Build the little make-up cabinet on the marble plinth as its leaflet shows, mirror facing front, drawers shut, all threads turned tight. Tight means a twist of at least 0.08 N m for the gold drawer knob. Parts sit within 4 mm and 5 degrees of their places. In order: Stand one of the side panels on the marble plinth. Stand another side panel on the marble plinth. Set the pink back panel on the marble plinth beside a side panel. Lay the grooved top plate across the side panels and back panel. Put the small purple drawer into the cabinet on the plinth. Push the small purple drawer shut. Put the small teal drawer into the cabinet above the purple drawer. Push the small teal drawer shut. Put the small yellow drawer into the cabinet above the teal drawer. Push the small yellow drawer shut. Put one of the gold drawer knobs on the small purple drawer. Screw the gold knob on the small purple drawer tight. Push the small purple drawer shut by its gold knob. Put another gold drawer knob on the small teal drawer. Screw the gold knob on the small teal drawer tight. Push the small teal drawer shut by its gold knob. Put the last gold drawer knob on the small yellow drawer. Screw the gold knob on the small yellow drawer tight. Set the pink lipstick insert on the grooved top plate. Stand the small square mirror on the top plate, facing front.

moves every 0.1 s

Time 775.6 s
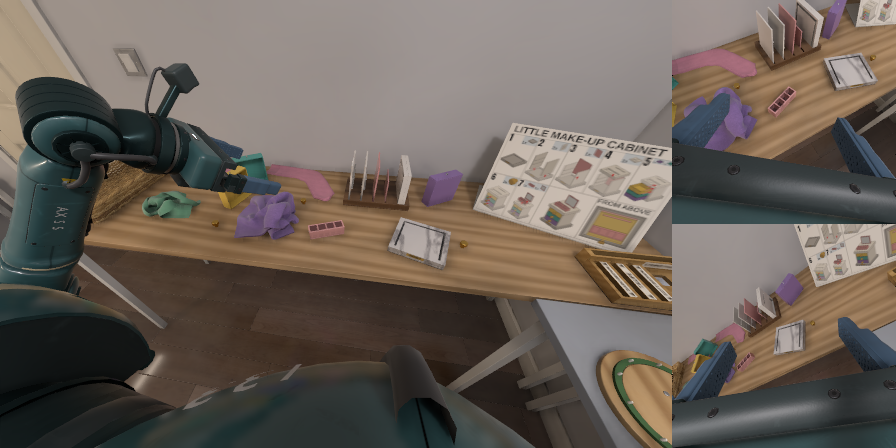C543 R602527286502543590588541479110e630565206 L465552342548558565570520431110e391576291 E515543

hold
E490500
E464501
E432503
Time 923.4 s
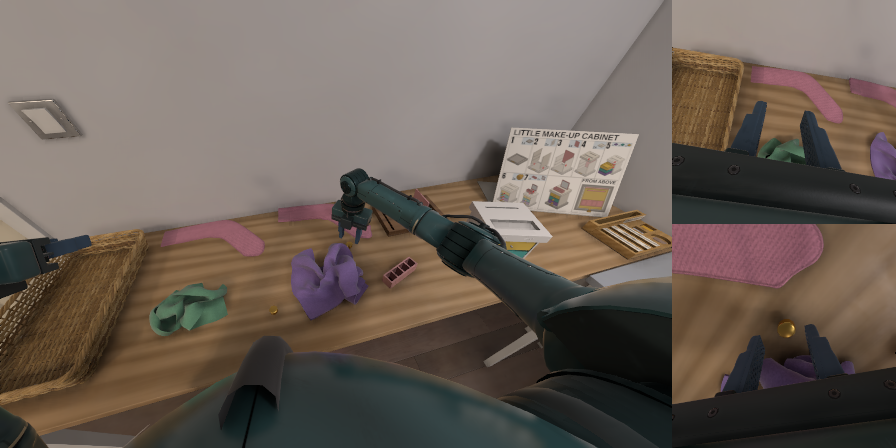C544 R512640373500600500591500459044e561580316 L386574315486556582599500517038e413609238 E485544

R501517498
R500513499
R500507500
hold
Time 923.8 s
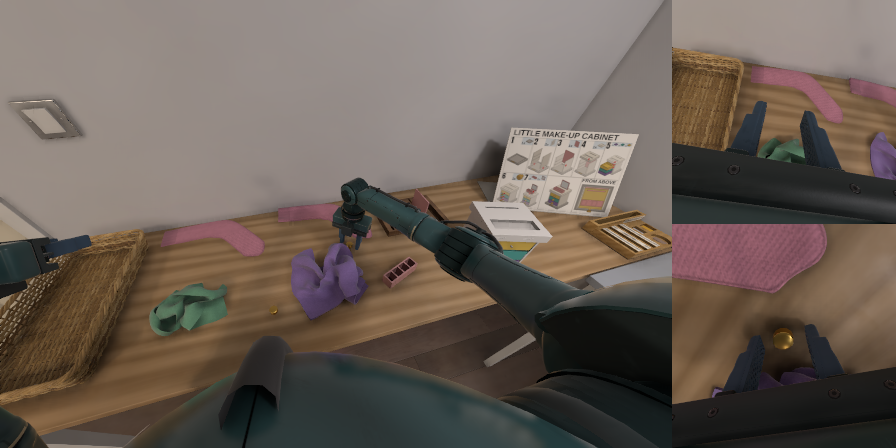C544 R513645373500600500591500459044e561582315 L386574315486556582599500517038e413609238 E485544

hold
R500500500500500500460
R500500500500500500460
R500500500500500500460
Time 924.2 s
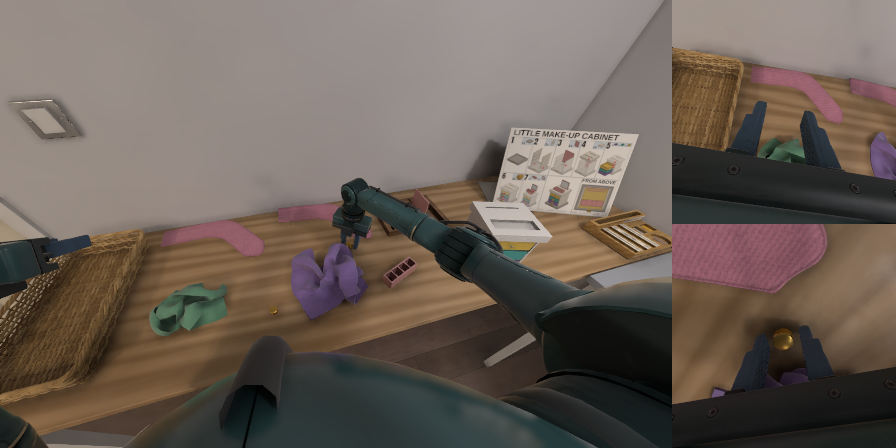C544 R513645373500600500591500459028e561582315 L386574315486556582599500517038e413609238 E485544

R500500500500500500467
hold
R500500500
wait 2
R500490500
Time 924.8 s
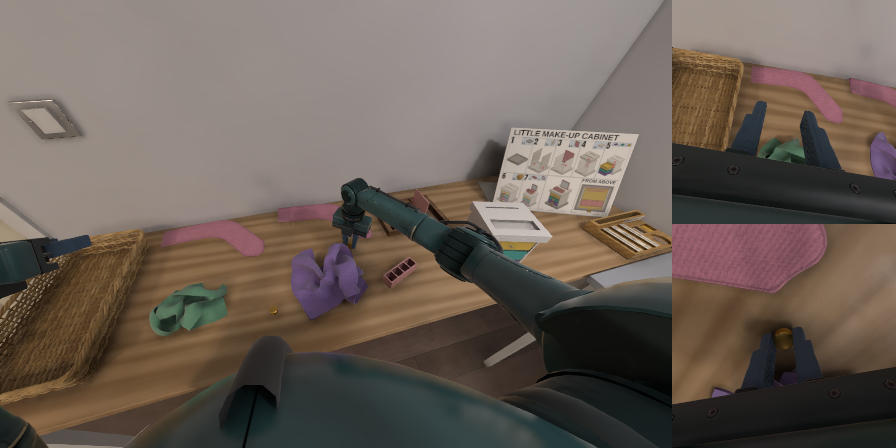C544 R513645373500600500591500459020e561582315 L386574315486556582599500517038e413609238 E485544

R501480498500501501500
R510474490502507507500
R521474480503513513500
R531476471504519520500
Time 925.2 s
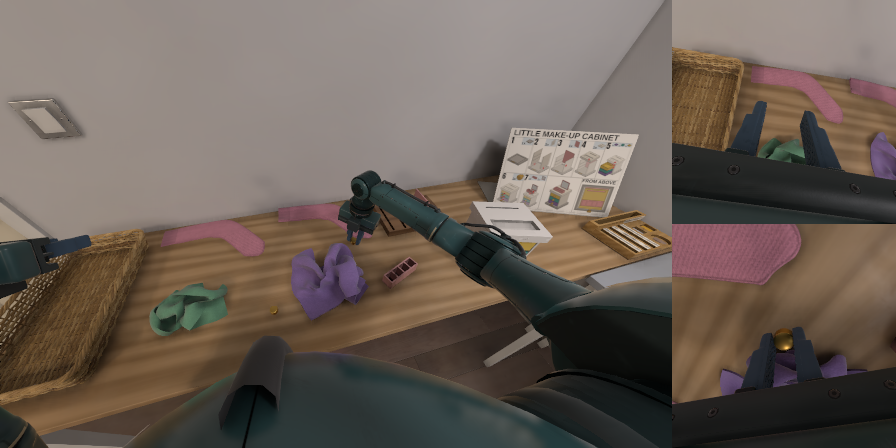C544 R517636369491599504586510450020e574584311 L386574315486556582599500517038e413609238 E485544

R536480466504523523500
R538482465505525524500
R537482466505524524500
R533484470504521521500e561481444
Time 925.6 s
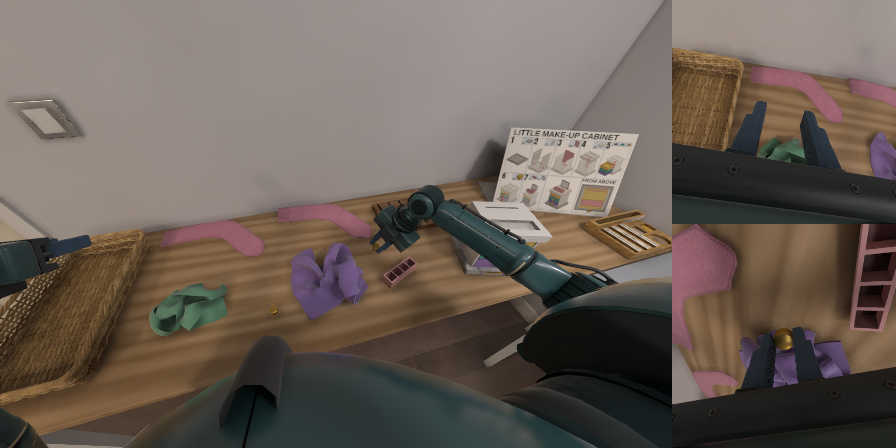C544 R532628354462590520556540427020e604586289 L386574315486556582599500517038e413609238 E485544

R528487475504518518500e550472452
R524489479503516516500
R522490482503514515500
R519492485503512513500
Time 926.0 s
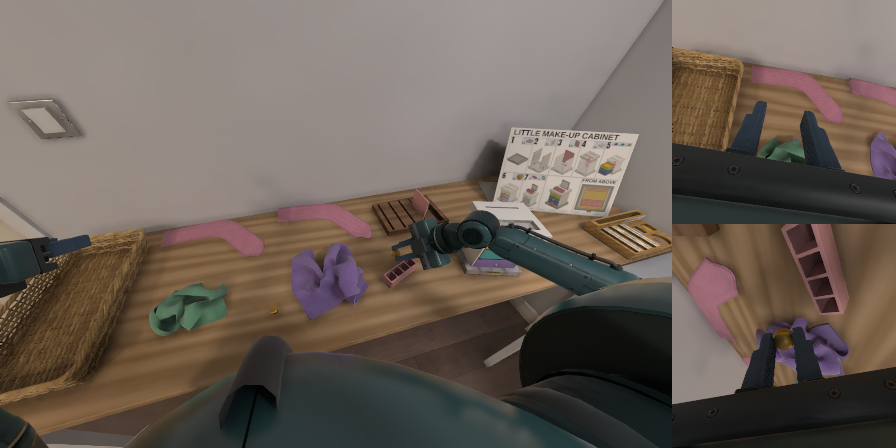C544 R543623345448577536525554419020e623572271 L386574315486556582599500517038e413609238 E485544

R517494488503510511500
R516495489502510511500e512484471
R517495488502511511500e504506459
R524495487503514514500e496522442
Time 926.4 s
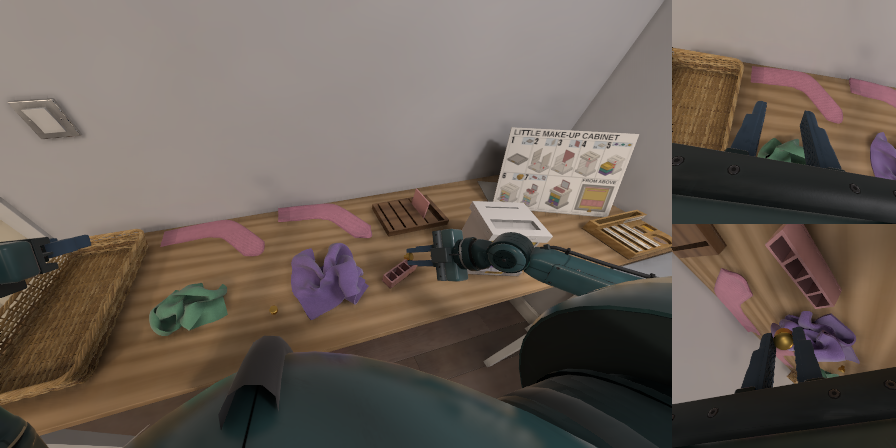C544 R550620340442567547502559419020e628565257 L386574315486556582599500517038e413609238 E485544

R531495487504516516500e491521435
R537496488504519518500
R541497488505521519500
R547498486505524522500
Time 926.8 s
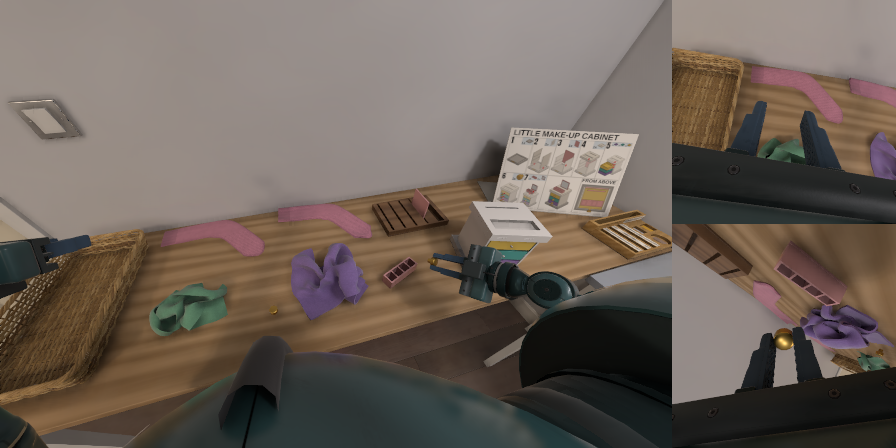C544 R565618334443548566465559427020e622574229 L386574315486556582599500517038e413609238 E485544

R550497484506526524500
R547496484506524523500
R541497486505521520500e447527467
R540500487505520520500e454521478
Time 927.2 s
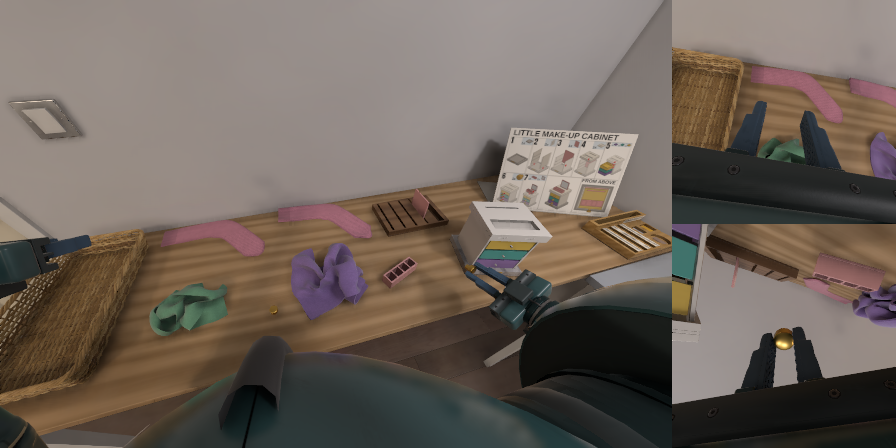C544 R584617328458525587426546451020e598588207 L386574315486556582599500517038e413609238 E485544

R541502489505520520500
R547511493505522522500
R550521499506523523500
R546534508505521521500e468532525
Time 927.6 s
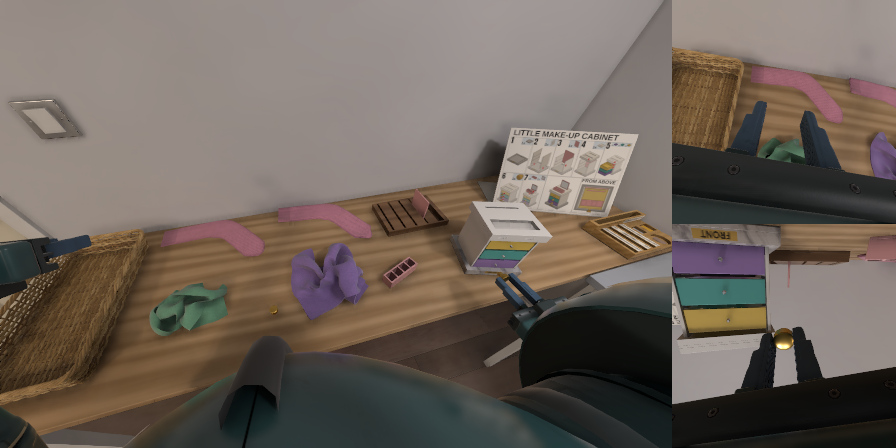C544 R603621325483508598404521481020e580599206 L386574315486556582599500517038e413609238 E485544

R537542517504517516500e480529536
R529541523502513511500
R521534526501509508500
R513522525500505505500
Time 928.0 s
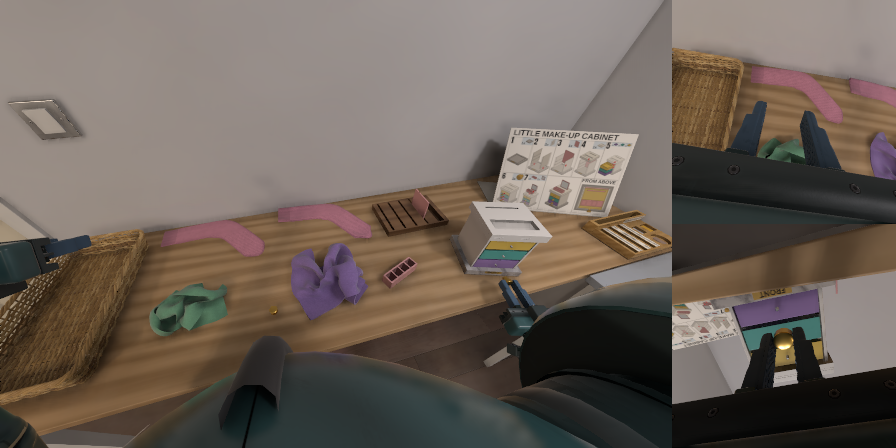C544 R615638334501502600400502501020e574610222 L386574315486556582599500517038e413609238 E485544

R506511521500503502500
R502503513
hold
hold
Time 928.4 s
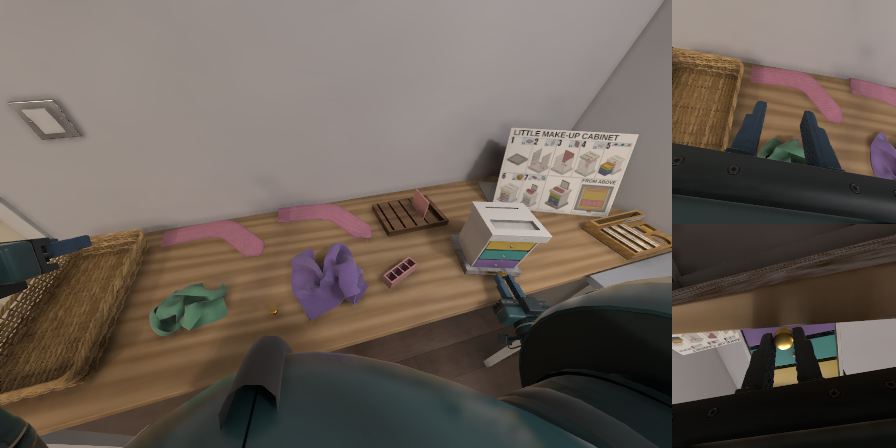C544 R617640340504502600400501504020e574612229 L386574315486556582599500517038e413609238 E485544

R500500500
hold
R500499502
R499499504
R498498505
